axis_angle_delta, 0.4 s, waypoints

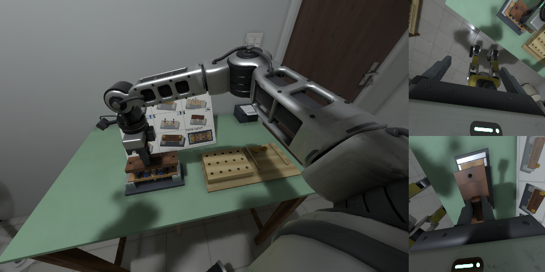R 473 -38 132, 0 0 -100, 95 -32 0, 21. L 304 157 407, 0 0 -100, 0 -100 0, 110. Base. Head -31 39. Camera 114 -44 471, 67 -40 -63, -52 -86 0

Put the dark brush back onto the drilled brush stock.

right position: 0.6 0.8 -1.0; rotation: 0.44 -0.89 -0.11 0.5; gripper: 0.0
left position: -0.1 0.0 0.0
base: -0.1 0.0 0.0
